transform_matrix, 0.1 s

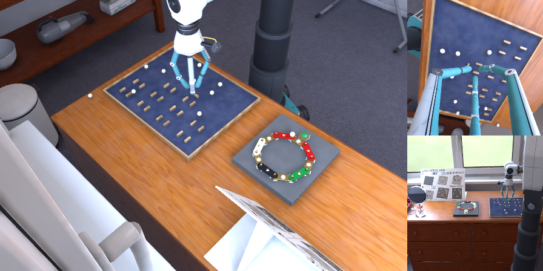R 238 -446 71, 1 0 -100, 16 -99 0, 20, tips 0 -17 199, 14 8 199, -14 8 199. Base. Camera 998 -736 837, -58 24 -78, 42 91 -3
matrix: 0.987 0.163 0.011 0.238 0.163 -0.987 0.002 -0.446 0.011 0.000 -1.000 0.071; gripper: 0.020; thumb: 0.000 -0.017 0.199; index: 0.014 0.008 0.199; middle: -0.014 0.008 0.199
base: 0.000 0.000 0.000

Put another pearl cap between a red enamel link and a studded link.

matrix: 0.979 0.206 -0.001 0.171 0.206 -0.979 -0.001 -0.465 -0.001 0.001 -1.000 0.071
